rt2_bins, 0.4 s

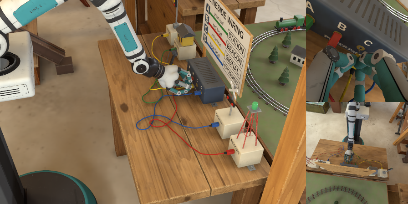R 762 14 48, 82 -5 -58, -24 -93 -27, 7, tips 0 -11 140, 4 -2 137, 6 8 140, -2 13 141, -11 -10 142. Base. Camera 293 -1124 997, 20 73 -65, 96 -27 0

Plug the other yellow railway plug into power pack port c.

0 134 128 129 128 126 128 238 128 128 128 128 128 128 128 128 128 128 128 128 128 128 128 128 128 128
